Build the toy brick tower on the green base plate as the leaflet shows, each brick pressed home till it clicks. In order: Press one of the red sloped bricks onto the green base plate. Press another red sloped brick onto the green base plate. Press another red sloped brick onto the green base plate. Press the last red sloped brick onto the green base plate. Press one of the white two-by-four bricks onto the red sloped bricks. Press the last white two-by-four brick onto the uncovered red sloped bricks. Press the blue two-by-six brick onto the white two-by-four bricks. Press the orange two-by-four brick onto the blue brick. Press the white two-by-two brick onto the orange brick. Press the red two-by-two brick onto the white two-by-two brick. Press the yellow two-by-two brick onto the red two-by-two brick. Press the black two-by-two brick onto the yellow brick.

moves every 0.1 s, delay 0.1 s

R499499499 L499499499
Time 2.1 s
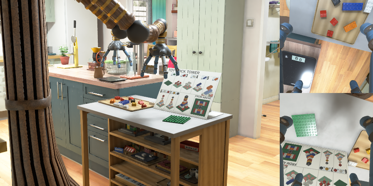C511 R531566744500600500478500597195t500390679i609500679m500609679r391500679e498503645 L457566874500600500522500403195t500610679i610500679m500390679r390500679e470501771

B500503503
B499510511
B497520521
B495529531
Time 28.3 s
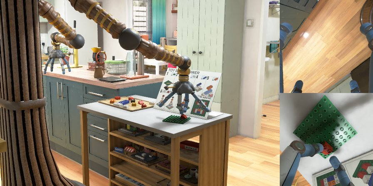C511 R565619728500600500547500588023t500479679i646500658m500522679r354500658e487512666 L330585937500600500564500423195t500610679i610500679m500390679r390500679e388521852

Rt500506500m500494500
Rt500506500m500494500
Rt500506499m500493499
Rt500506499m500493499
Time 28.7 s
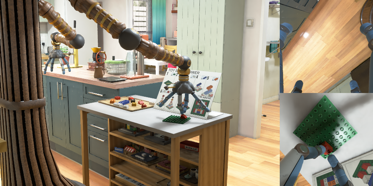C511 R565619728500600500547500588009t500486679i646500658m500515680r354500658e487512666 L330585937500600500564500423195t500610679i610500679m500390679r390500679e388521852

Rt500506499m500494499
Rt500504500m500494500
Rt500504500m500495500
Rt500502499i499500501m500496498r501500501
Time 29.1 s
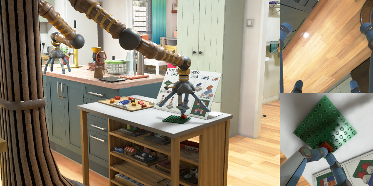C511 R565619728500600500547500588000t500492679i646500658m500510679r354500658e487512666 L330585937500600500564500423195t500610679i610500679m500390679r390500679e388521852

Rt500508496i495500504m500488493r504500503
Rt500509495i493500506m500487492r507500506
Rt500504498i492500506m500494497r508500506
Ri492500506r508500506
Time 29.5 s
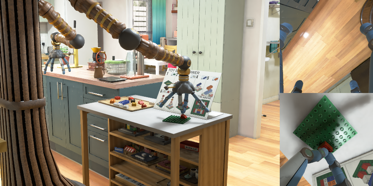C511 R565619728500600500547500588000t500493678i640500663m500508679r360500663e487512666 L330585937500600500564500423195t500610679i610500679m500390679r390500679e388521852

Rt500502498i492500506m500495497r508500506
Ri493500505m500495497r507500505
R499502500
R499505500i498500501r502500501
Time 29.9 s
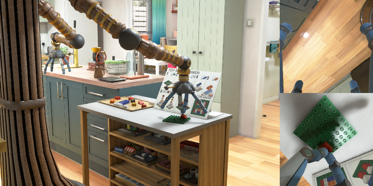C511 R565619727500600500547500588000t500492678i631500669m500508679r369500669e487512666 L330585937500600500564500423195t500610679i610500679m500390679r390500679e388521852

R498506500t500503499
R498505500m500496498
R498507499t500505497i502500499m500493496r498500499
R499507499t500511494i499500500m500485491r501500500
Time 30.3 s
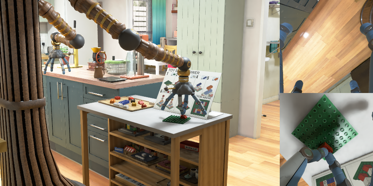C511 R565620728501600500547500588000t500492678i631500669m500508678r369500669e487513667 L330585937500600500564500423195t500610679i610500679m500390679r390500679e388521852

Rt500515490i494500503m500478485r506500504
Rt500515491i492500505r508500505
R498507499t500515491i493500504m500478486r508500505
Ri493500504r508500504
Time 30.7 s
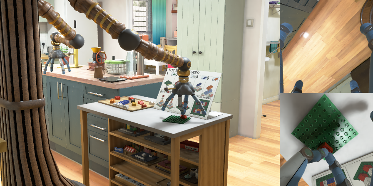C511 R565621728500600500547500588000t500494678i626500672m500507678r374500672e487513668 L330586937500600500564500423195t500610679i610500679m500390679r390500679e388521852

R498504499t500511493i498500501m500482488r503500501
R498501499t500496498i510500495m500498495r490500494
R498494499t500482501i516500490m500519503r483500490
R498486499t500480502i516500489m500523503r484500489
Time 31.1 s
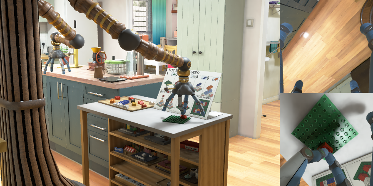C511 R564621728500600500547500588000t500491677i628500671m500507677r374500672e487513667 L330586937500600500564500423195t500610679i610500679m500390679r390500679e388521852

R494478506500504500500t500482502i514500489m500522503r484500488
R484472519500509500500t500490500i511500491e501496497
R473475532500514500500t500495500e499501502
R465485544500520500500e496510512
